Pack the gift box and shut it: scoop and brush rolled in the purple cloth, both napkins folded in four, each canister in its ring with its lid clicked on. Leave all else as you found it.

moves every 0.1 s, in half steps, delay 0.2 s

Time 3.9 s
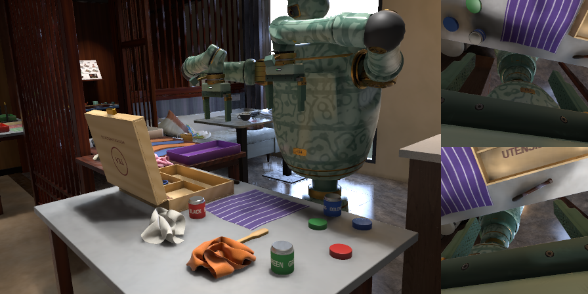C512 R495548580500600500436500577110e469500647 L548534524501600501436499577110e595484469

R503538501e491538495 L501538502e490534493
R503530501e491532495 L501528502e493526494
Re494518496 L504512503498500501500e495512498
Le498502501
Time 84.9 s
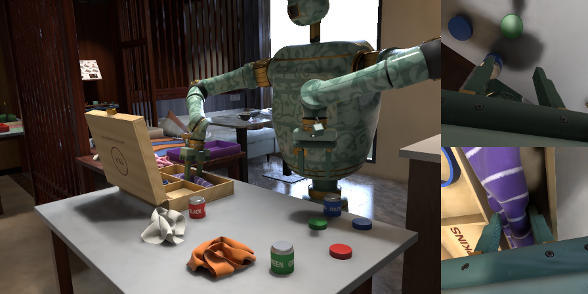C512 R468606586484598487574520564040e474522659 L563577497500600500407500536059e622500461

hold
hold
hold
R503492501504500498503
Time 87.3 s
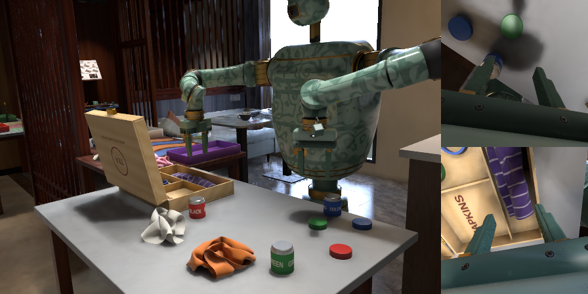C512 R475577579499600500576500565059e470511650 L563577497500600500407500536059e622500461

L468504473497506504500
L450506459495508504500
L436506448493510508500
L430506444491512509500
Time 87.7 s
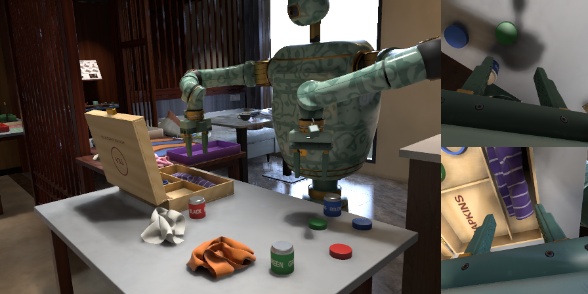C512 R475577579499600500576500565059e470511650 L559577493499600498408499538062e620500461

L430506444491512509503
L429506443493512508500
L429506443491512509500
L427506444491512509500
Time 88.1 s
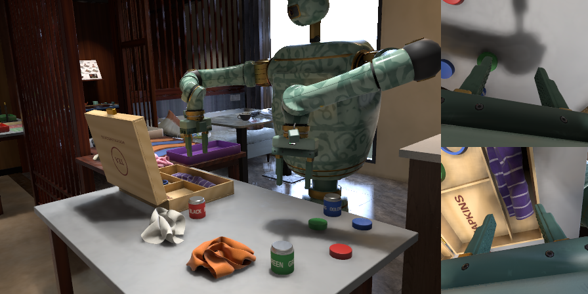C512 R475577579499600500576500565059e470511650 L544579481493600493411497546065e613501462

L427508444491512509503
L429506443491512509500
L429506443491512509500
L427506444491512509500
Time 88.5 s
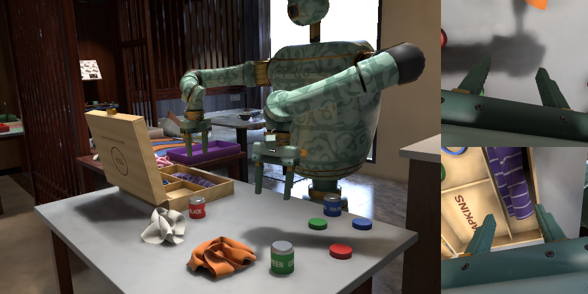C512 R475577579499600500576500565059e470511650 L528581469487599489416495554068e604502463

L430504444491512509500
L443504454493510508500
L459502469494506505503
L479500483495504504500
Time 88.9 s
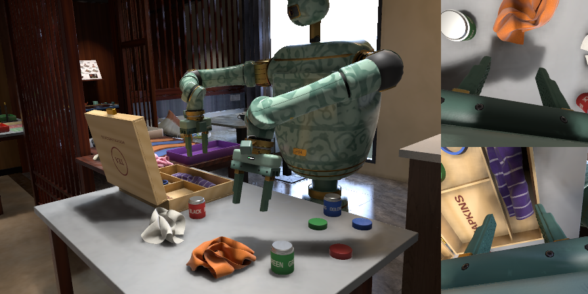C512 R475577579499600500576500565059e470511650 L514583457481597485421494561068e593506466

L493498494
hold
hold
hold
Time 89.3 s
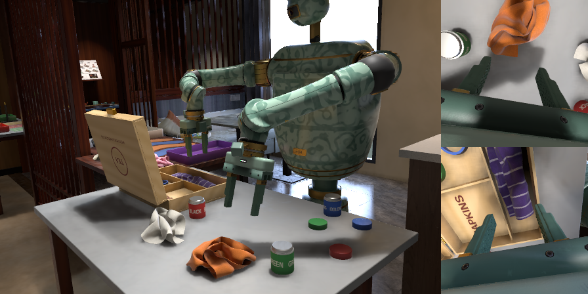C512 R475577579499600500576500565059e470511650 L510583453479596483423494563068e590507468

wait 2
R500504500 L500504500
R500520500e497524499 L500520500e496518497
R500538500501500497500e495546498 L500540500e497534493
R501548502e494556501 L500550500e497540488
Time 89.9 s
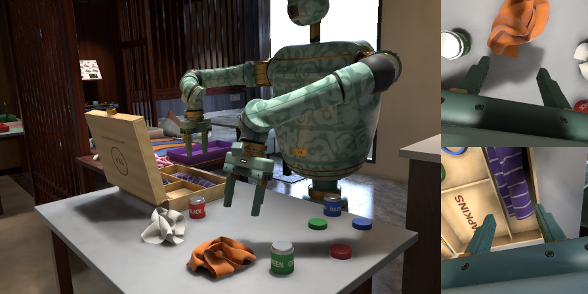C512 R475578579499600500576500565059e470511650 L510584453479596483423494563071e590508468

R500542500e494552501 L500542500e499536487
R501530502e492548502 L503528501e500530487
R501512502499500503500e495532503 Le502516490
Re498514501
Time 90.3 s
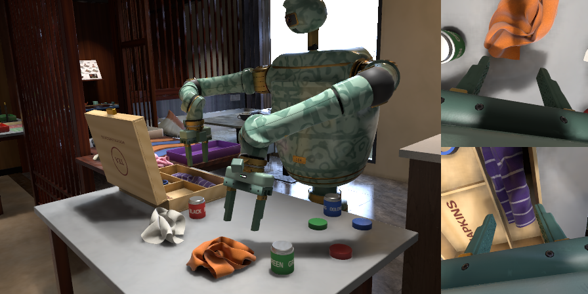C512 R475587579501600501576499565059e469522650 L509593453479596483423494563071e589516466

hold
hold
R502500499
L501500502500500500491
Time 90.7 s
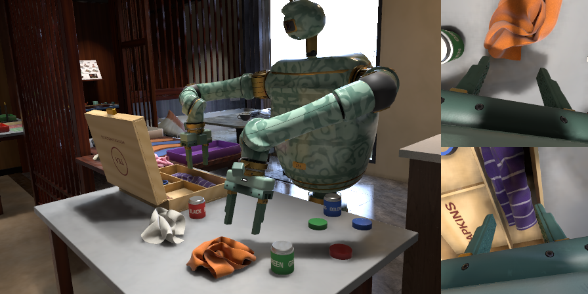C512 R475588579500600501576500565059e468526650 L510594453478596483423494563071e590517465

L500504500503498496500
L499508498507496492483
L497512499511492486500
L496518497514490482488
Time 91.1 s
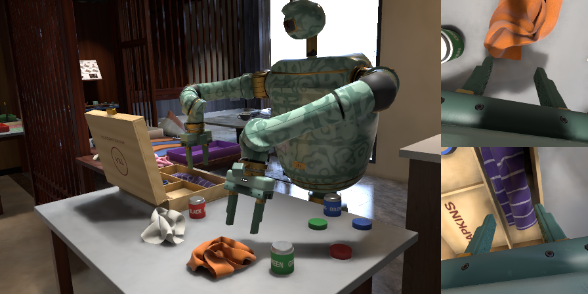C512 R475589579500600501576500565059e468526650 L510595453480596483422494563062e589518465

L496524497516490482500
L496528497515492484500
L499534498509496491500
L500536500
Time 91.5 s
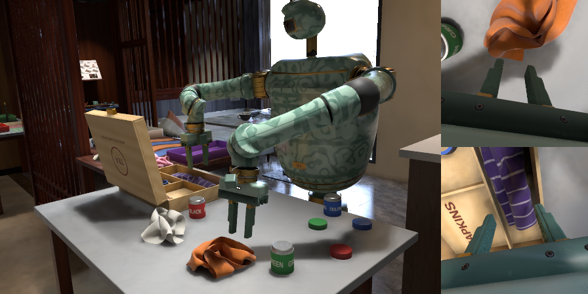C512 R475589579500600501576500565059e468526650 L509599453492599493418497557033e581521469

L500530500
L501522502
L500512500
L502504499
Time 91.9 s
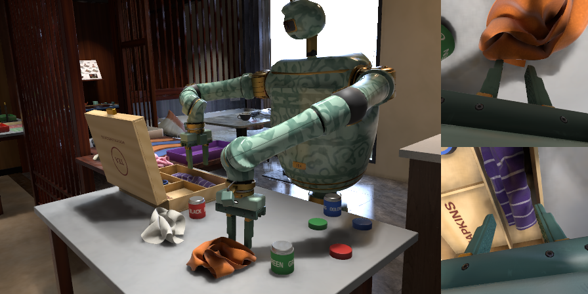C512 R475589579500600501576500565059e468526650 L509606452496600497417498556033e576526473

hold
hold
L505504497
L506506495
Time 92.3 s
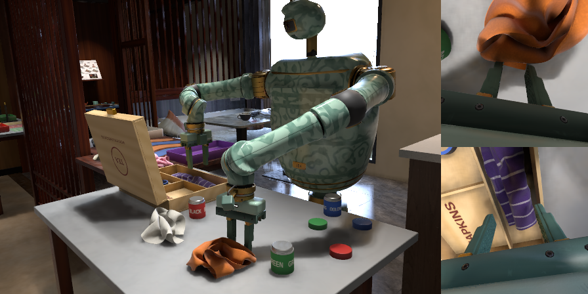C512 R475589579500600501576500565059e468526650 L509608453496600497417498556033e576527473

L507504497
hold
L500500500
hold
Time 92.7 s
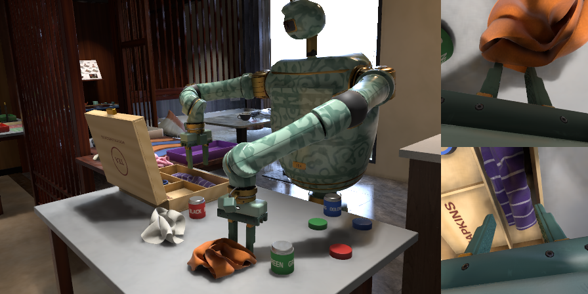C512 R475589579500600501576500565059e468526650 L509609452496600497417498556033e577528472

hold
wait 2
L501500502
L501504502
L502506499
